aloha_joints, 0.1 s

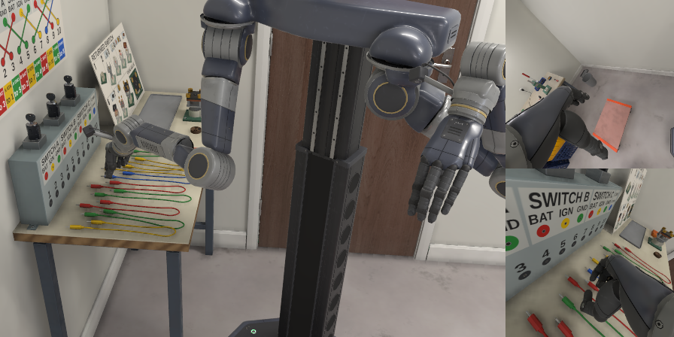R joints -21 35 115 100 -44 -46 47, 189 -562 56, 22 -19 -96, -65 -76 0, 9, tips 17 30 106, 18 64 108, 6 44 74, -10 40 66, -21 39 60. L joints -75 -67 145 130 94 -111 14, 265 367 406, 0 0 -100, -100 0 0, 96, tips 15 12 123, 21 -106 124, 4 -106 125, -13 -107 122, -28 -104 102. Torso joints 701. Base. Camera 1074 550 885, -72 -48 -50, -58 81 5
[-1.316, -1.162, 2.537, 2.270, 1.648, -1.940, 0.239, 1.00, 0.015, 0.012, 0.123, 0.021, -0.106, 0.124, 0.004, -0.106, 0.125, -0.013, -0.107, 0.122, -0.028, -0.104, 0.102, -0.368, 0.610, 1.998, 1.746, -0.776, -0.805, 0.823, 0.10, 0.017, 0.030, 0.106, 0.018, 0.064, 0.108, 0.006, 0.044, 0.074, -0.010, 0.040, 0.066, -0.021, 0.039, 0.060, 0.701, 0.000, 0.000, 0.000]

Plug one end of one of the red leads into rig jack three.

[-1.315, -1.162, 2.537, 2.270, 1.648, -1.941, 0.238, 1.00, 0.015, 0.012, 0.123, 0.021, -0.106, 0.124, 0.004, -0.106, 0.125, -0.013, -0.107, 0.122, -0.028, -0.104, 0.102, -0.361, 0.599, 2.011, 1.689, -0.792, -0.756, 0.856, 0.10, 0.017, 0.030, 0.106, 0.017, 0.064, 0.108, 0.006, 0.044, 0.075, -0.010, 0.041, 0.066, -0.021, 0.039, 0.060, 0.701, 0.000, 0.000, 0.000]
